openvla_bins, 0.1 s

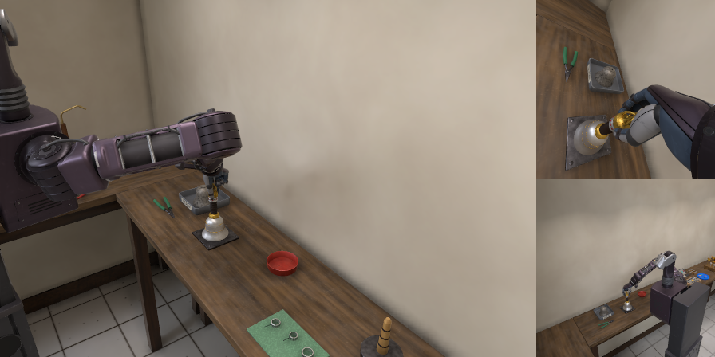R -166 44 1250, -2 89 45, 10 -44 89, 21, tips 12 23 104, 20 56 105, 4 56 105, -8 34 52, -17 33 47. Base. Camera 768, 1 -89 -46

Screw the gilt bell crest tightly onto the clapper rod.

129 127 128 128 165 147 21 128 130 127 128 127 128 128 127 128 128 128 128 128 128 127 128 128 128
